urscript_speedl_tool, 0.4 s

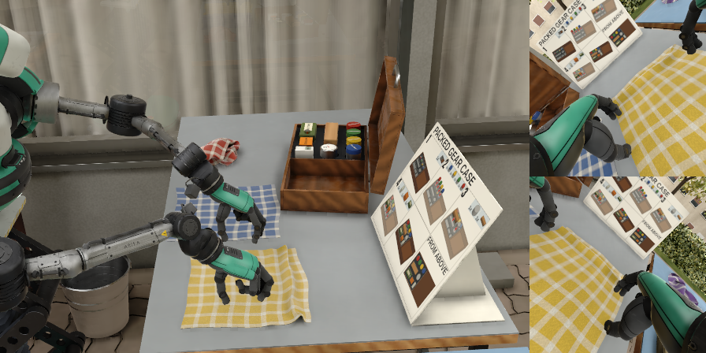R -69 827 1069, 3 100 1, 98 -3 18, 55, tips 15 12 124, 24 82 125, 7 82 125, -10 40 66, -22 39 60. L -83 827 1293, 1 100 0, -100 1 4, 55, tips 14 -12 125, 24 -82 125, 6 -82 126, -10 -40 66, -21 -39 59. Base. Camera 1702, -1 46 89, 100 3 0

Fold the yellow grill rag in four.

speedl(in_tool([-0.010, 0.009, 0.050, 0.00, 0.00, 0.09]), a=5) # right
rq_move(124) # right
set_thumb([0.002, 0.013, 0.000]) # right
set_index([0.000, -0.006, 0.000]) # right
set_middle([0.000, -0.006, 0.000]) # right
set_ring([0.000, 0.000, 0.000]) # right
set_little([0.002, 0.000, -0.003]) # right
speedl(in_tool([-0.001, -0.022, 0.051, 0.00, 0.00, 0.00]), a=5) # left
rq_move(124) # left
set_thumb([0.002, -0.012, -0.003]) # left
set_index([0.000, 0.006, 0.000]) # left
set_middle([0.000, 0.006, -0.003]) # left
set_ring([0.000, 0.000, 0.000]) # left
set_little([0.000, 0.000, 0.000]) # left
set_base([0.000, 0.000, 0.000])
